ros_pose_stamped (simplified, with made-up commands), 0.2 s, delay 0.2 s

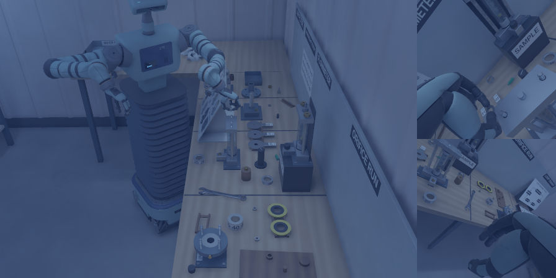R 470 -350 309, -1 1 -100, 94 34 0, 31, tips 13 18 104, 20 61 105, 5 61 106. L 645 93 245, 0 0 -100, -57 -82 0, 5, tips 15 -26 91, 15 -49 92, 6 -38 53. Base. Camera 1922 -783 1148, -71 42 -56, 53 85 -4
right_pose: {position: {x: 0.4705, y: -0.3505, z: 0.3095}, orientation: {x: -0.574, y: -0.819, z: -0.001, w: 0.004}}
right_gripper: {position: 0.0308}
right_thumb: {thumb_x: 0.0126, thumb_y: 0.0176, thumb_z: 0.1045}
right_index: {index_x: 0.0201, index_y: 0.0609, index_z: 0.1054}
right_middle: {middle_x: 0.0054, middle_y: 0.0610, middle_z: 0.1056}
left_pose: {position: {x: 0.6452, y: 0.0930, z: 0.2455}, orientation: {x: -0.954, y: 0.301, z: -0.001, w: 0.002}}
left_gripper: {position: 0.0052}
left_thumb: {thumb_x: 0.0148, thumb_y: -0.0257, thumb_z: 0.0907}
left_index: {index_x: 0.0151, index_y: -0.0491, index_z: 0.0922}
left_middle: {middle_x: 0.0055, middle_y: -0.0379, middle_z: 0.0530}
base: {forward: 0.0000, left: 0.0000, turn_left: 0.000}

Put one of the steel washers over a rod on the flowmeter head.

right_pose: {position: {x: 0.4705, y: -0.3499, z: 0.3096}, orientation: {x: -0.574, y: -0.819, z: -0.001, w: 0.004}}
right_gripper: {position: 0.0310}
right_thumb: {thumb_x: 0.0124, thumb_y: 0.0175, thumb_z: 0.1046}
right_index: {index_x: 0.0203, index_y: 0.0606, index_z: 0.1059}
right_middle: {middle_x: 0.0054, middle_y: 0.0611, middle_z: 0.1055}
left_pose: {position: {x: 0.6456, y: 0.0931, z: 0.2368}, orientation: {x: -0.954, y: 0.300, z: -0.001, w: 0.001}}
left_gripper: {position: 0.0000}
left_thumb: {thumb_x: 0.0157, thumb_y: -0.0316, thumb_z: 0.0883}
left_index: {index_x: 0.0162, index_y: -0.0434, index_z: 0.0894}
left_middle: {middle_x: 0.0055, middle_y: -0.0379, middle_z: 0.0529}
base: {forward: 0.0000, left: 0.0002, turn_left: 0.000}
